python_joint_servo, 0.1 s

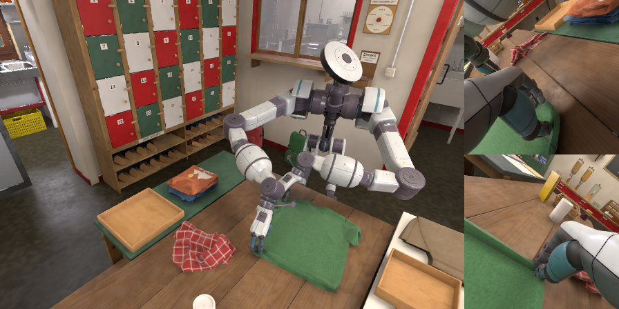R joints 113 37 -96 84 39 -59 74, 946 -171 29, 14 -2 -99, 98 -15 14, 0, tips 21 46 154, 32 63 155, 6 62 154. L joints 99 23 -84 116 35 -76 62, 624 -158 28, 2 -2 -100, -85 52 -3, 43, tips 21 -26 153, 30 -90 154, 6 -89 154. Torso joints 350. Base. Camera 1667 -10 902, -80 -32 -51, -38 93 2
right.servo_j([1.980, 0.639, -1.672, 1.466, 0.689, -1.024, 1.299])
right.gripper.move(0.000)
right.move_thumb(0.021, 0.046, 0.154)
right.move_index(0.032, 0.063, 0.155)
right.move_middle(0.006, 0.062, 0.154)
left.servo_j([1.722, 0.401, -1.473, 2.024, 0.604, -1.327, 1.082])
left.gripper.move(0.043)
left.move_thumb(0.021, -0.026, 0.153)
left.move_index(0.030, -0.090, 0.154)
left.move_middle(0.006, -0.089, 0.154)
torso.move(0.350)
base.move(0.000, 0.000, 0.000)

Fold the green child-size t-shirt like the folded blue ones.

right.move_thumb(0.024, 0.069, 0.146)
right.move_index(0.029, 0.048, 0.149)
right.move_middle(0.007, 0.057, 0.152)
left.servo_j([1.717, 0.402, -1.475, 2.022, 0.598, -1.323, 1.082])
left.move_thumb(0.022, -0.026, 0.153)
left.move_middle(0.006, -0.090, 0.154)
